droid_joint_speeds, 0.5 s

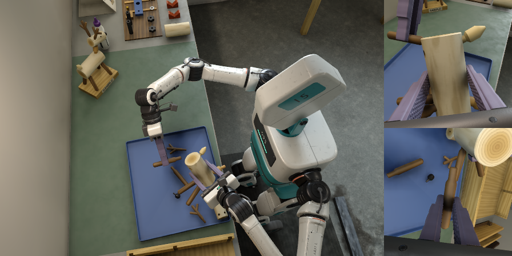R joints 94 26 -65 71 -65 88 -128, 525 -15 205, -6 66 -75, 3 75 66, 16. L joints 95 65 -75 131 -75 45 8, 405 45 195, 31 -80 -52, -89 -43 14, 62. Torso joints 369. Base. Camera 510 427 1324, -9 -44 -89, -97 23 -1

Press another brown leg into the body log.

[-0.03, 0.05, 0.02, 0.23, 0.08, -0.19, 0.13, 1.00, -0.02, -0.01, 0.01, 0.07, -0.04, -0.02, -0.21, 0.59, 0.002, 0.000, 0.000, 0.000]
